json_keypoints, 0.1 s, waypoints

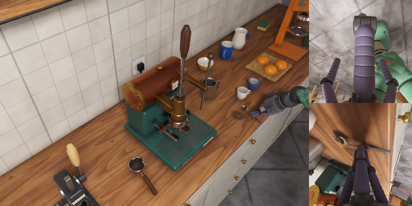R 199 -766 22, 50 -28 -82, -72 39 -58, 2. L 570 -15 55, 0 0 -100, 0 -100 0, 102. Camera 690 138 995, 1 -71 -71, -100 -2 0
{"right": {"points": [138.9, -732.7, 120.0, 207.3, -770.3, 28.2, 191.6, -761.7, 15.5]}, "left": {"points": [570.7, -15.5, 174.7, 570.5, -76.3, 54.6, 570.5, 45.7, 54.8]}}

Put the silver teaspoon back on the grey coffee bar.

{"right": {"points": [193.5, -756.3, 116.1, 255.6, -801.8, 23.5, 242.3, -792.2, 12.0]}, "left": {"points": [570.9, -15.4, 174.1, 570.8, -76.3, 54.0, 570.8, 45.7, 54.1]}}
